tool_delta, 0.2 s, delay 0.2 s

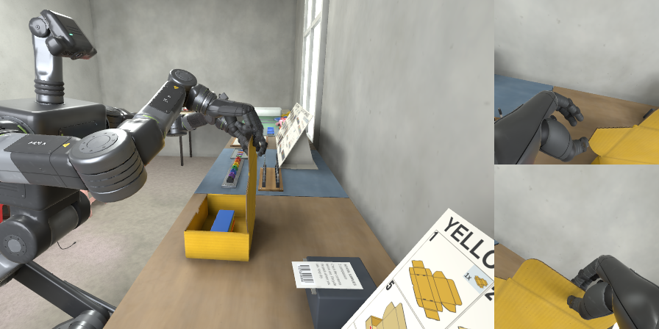R 14 150 730, 42 91 -4, 90 -42 -9, 0, tips 15 37 124, 24 52 126, 6 52 125, -10 40 66, -21 39 59. L 25 227 937, 19 64 -74, -97 0 -25, 26, tips 15 -26 125, 24 -67 125, 6 -67 125, -10 -40 67, -21 -39 59. Base. Camera 421, 0 28 96, 100 0 0

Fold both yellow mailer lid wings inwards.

R500495499494500499500t505536481i495482491m498483489r500500495l501501496 L500500500500500500499t500500500i500501500m500500500r500500500l500500500 B500500500
